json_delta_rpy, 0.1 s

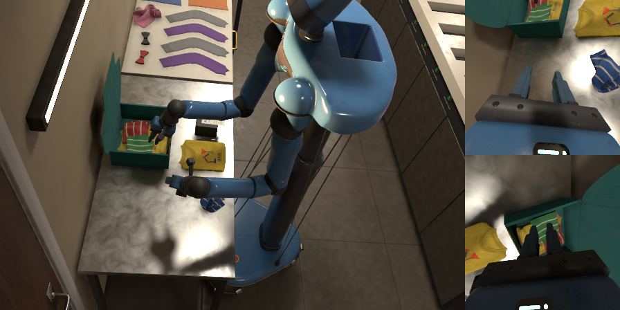R 534 -50 201, 41 0 -91, 91 0 41, 19. L 429 181 234, 41 -55 -72, -89 -8 -45, 43. Base. Camera 388 1124 1653, -11 -61 -79, -99 0 13

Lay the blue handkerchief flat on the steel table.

{"left": {"position": {"x": -6.4, "y": -0.6, "z": -3.9}, "rotation": {"roll": 3.4, "pitch": -1.4, "yaw": -1.1}}}
